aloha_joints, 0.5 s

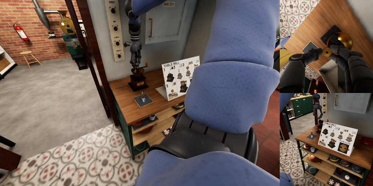R joints -15 139 4 108 -55 37 -165, 648 -571 251, 2 0 -100, 41 -91 1, 20, tips 0 -22 176, 15 21 177, -15 21 178. Torso joints 602. Base. Head -46 40. Camera 113 -69 577, 53 -55 -65, -72 -70 0
[-0.265, 2.422, 0.062, 1.888, -0.963, 0.653, -2.883, 0.13, 0.000, -0.022, 0.176, 0.015, 0.021, 0.177, -0.015, 0.021, 0.178, 0.602, 0.000, 0.000, 0.000, -0.802, 0.697]

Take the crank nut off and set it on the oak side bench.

[-0.275, 2.381, 0.146, 2.114, -0.936, 0.514, -2.667, 0.04, 0.000, -0.009, 0.171, 0.015, 0.010, 0.173, -0.015, 0.010, 0.174, 0.601, 0.000, 0.000, 0.000, -0.802, 0.697]
